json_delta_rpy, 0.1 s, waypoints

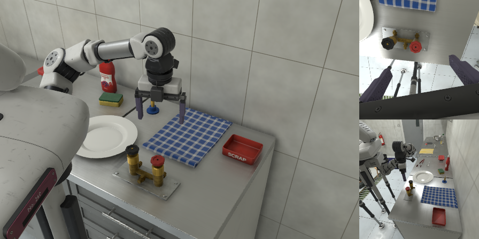R 475 -289 278, 0 0 -100, 0 -100 0, 110. Base. Camera -317 -491 841, 80 15 -57, 19 -98 1

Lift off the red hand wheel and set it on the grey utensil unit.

{"arm": {"position": {"x": -1.5, "y": -0.6, "z": 0.6}, "rotation": {"roll": 0.1, "pitch": -0.1, "yaw": 0.0}}, "base": {"forward": 11.0, "left": 5.8, "turn_left": 0.0}}
